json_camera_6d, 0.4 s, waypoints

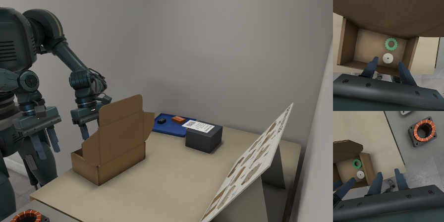R -340 117 825, 22 94 28, -62 35 -70, 34. L -239 100 969, 19 96 20, -61 27 -74, 56. Base. Camera 1408, 3 -93 -37
{"right": {"position": [-0.340, 0.117, 0.825], "rotation": [0.753, 0.015, -0.658, -0.619, 0.353, -0.701], "gripper": 0.034}, "left": {"position": [-0.239, 0.100, 0.969], "rotation": [0.767, -0.018, -0.642, -0.614, 0.269, -0.742], "gripper": 0.056}, "base": [0.000, 0.000, 0.000]}

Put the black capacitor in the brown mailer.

{"right": {"position": [-0.340, 0.117, 0.825], "rotation": [0.753, 0.015, -0.658, -0.619, 0.353, -0.701], "gripper": 0.034}, "left": {"position": [-0.198, 0.050, 1.026], "rotation": [0.774, -0.012, -0.633, -0.607, 0.271, -0.748], "gripper": 0.056}, "base": [0.000, 0.000, 0.000]}
